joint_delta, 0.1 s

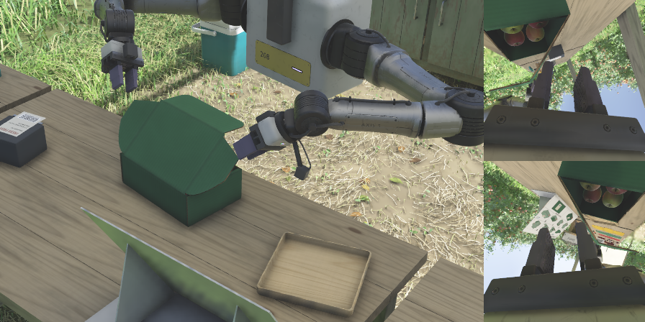R joints 80 60 -73 124 84 -49 -27, 496 -153 1013, 42 66 -62, -88 13 -46, 30. L joints 97 78 -92 122 106 -42 -51, 484 281 1014, 46 -64 -61, 87 19 46, 30. Torso joints 233. Base. Camera 1420 1267 1846, -58 -62 -54, -74 68 1

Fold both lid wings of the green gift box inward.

R503512485554385522597500 L532523456557392557588500 T498 B500500500
